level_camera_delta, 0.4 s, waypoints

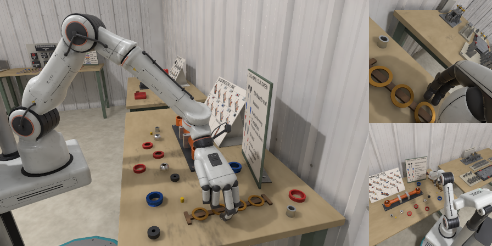R 99 522 576, -1 100 0, 39 0 -92, 47, tips 21 32 177, 34 100 178, 9 100 178, -14 57 94, -31 56 84. Base. Camera 549, -1 38 93, 100 3 0

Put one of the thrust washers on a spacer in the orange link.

R500499501500500500493t500506500i500496501m500494500r500500500l500500500 B500500500
